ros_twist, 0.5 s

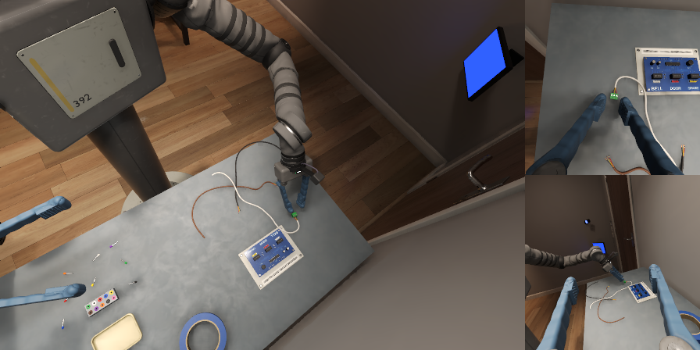R 337 -235 339, 46 89 -7, 89 -46 -3, 124. L 565 185 43, 45 -22 -86, -44 -90 0, 23. Camera 574 -141 769, -18 42 -89, 78 62 13

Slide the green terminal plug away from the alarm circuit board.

right_twist: {linear: {x: 0.000, y: 0.000, z: 0.000}, angular: {x: 0.00, y: 0.00, z: 0.00}}
right_gripper: {position: 0.124}
left_twist: {linear: {x: 0.034, y: -0.024, z: -0.028}, angular: {x: 0.00, y: 0.02, z: 0.00}}
left_gripper: {position: 0.023}
